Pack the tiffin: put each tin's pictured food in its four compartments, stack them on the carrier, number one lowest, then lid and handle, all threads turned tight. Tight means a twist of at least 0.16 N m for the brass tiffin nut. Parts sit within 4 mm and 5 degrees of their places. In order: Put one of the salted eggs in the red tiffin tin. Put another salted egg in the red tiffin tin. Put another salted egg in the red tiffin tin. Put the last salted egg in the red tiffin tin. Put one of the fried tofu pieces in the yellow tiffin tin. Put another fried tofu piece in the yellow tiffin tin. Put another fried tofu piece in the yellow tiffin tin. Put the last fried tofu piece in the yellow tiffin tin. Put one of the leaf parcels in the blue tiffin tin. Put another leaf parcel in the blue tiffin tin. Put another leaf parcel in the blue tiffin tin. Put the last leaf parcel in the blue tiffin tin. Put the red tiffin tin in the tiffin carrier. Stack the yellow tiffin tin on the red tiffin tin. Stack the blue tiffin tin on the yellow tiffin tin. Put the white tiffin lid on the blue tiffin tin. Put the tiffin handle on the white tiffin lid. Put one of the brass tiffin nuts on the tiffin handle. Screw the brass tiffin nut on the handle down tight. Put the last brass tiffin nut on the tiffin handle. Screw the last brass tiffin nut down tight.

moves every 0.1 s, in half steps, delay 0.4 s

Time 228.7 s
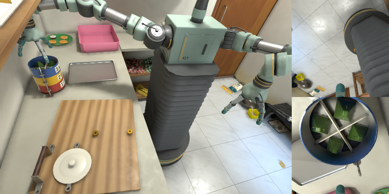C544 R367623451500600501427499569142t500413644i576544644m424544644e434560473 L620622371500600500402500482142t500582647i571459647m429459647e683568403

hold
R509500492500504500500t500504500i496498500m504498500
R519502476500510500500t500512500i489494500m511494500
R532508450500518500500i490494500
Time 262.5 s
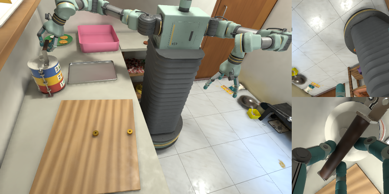C544 R379611454444581484578558524035t500484649i525516647m475516647e427575531 L610622411500600500402500482142t500582647i571459647m429459647e672568442

R490496498
R476496495
R456496489497500500500
R441496484
R431496480
R431496480e481514451
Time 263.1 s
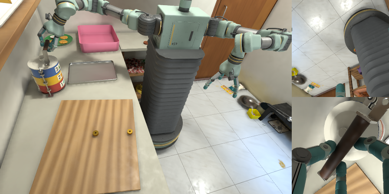C544 R378610453444581484578558524035t500484649i525516647m475516647e427575530 L610622411500600500402500482142t500582647i571459647m429459647e672568442

R444496485e485512459
R461496491
R479496498
hold
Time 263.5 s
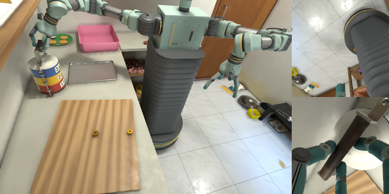C544 R369610450445582483578558523035t500484649i525516647m475516647e425575526 L610622411500600500402500482142t500582647i571459647m429459647e672568442

hold
hold
hold
R513496505
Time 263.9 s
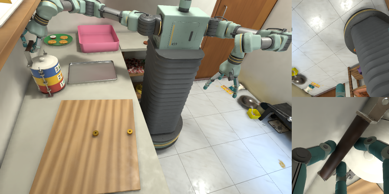C544 R360611448445582483578558524035t500484649i525516647m475516647e423577520 L610622411500600500402500482142t500582647i571459647m429459647e673568443

R528496509
R549496517499500499500
R563496523
R572496526
